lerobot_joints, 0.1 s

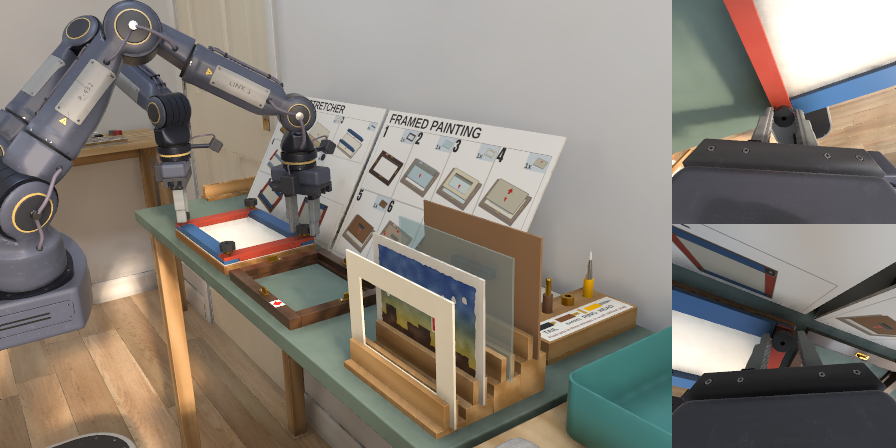R joints -23 49 -48 79 17 60 135, 553 -278 54, 0 0 -100, 43 -90 0, 38. L joints -10 48 38 102 -49 64 -132, 392 -26 55, 0 0 -100, -42 -91 0, 30. Torso joints 440. Base. Camera -2 -1338 440, 48 82 -31, 85 -52 -5
{"right_j1.pos": -22.9, "right_j2.pos": 48.9, "right_j3.pos": -48.2, "right_j4.pos": 78.7, "right_j5.pos": 16.8, "right_j6.pos": 59.9, "right_j7.pos": 134.9, "right_grip.pos": 35, "left_j1.pos": -9.5, "left_j2.pos": 47.8, "left_j3.pos": 37.8, "left_j4.pos": 102.0, "left_j5.pos": -48.7, "left_j6.pos": 63.7, "left_j7.pos": -132.0, "left_grip.pos": 27, "t1.pos": 439.7, "forward.pos": 0.0, "left.pos": 0.0, "turn_left.pos": 0.0}

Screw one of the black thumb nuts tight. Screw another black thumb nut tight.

{"right_j1.pos": -23.5, "right_j2.pos": 49.2, "right_j3.pos": -48.8, "right_j4.pos": 78.9, "right_j5.pos": 17.1, "right_j6.pos": 59.8, "right_j7.pos": 137.1, "right_grip.pos": 35, "left_j1.pos": -9.1, "left_j2.pos": 47.8, "left_j3.pos": 38.2, "left_j4.pos": 102.2, "left_j5.pos": -49.0, "left_j6.pos": 63.7, "left_j7.pos": -134.1, "left_grip.pos": 37, "t1.pos": 439.8, "forward.pos": -0.3, "left.pos": -0.2, "turn_left.pos": 0.0}
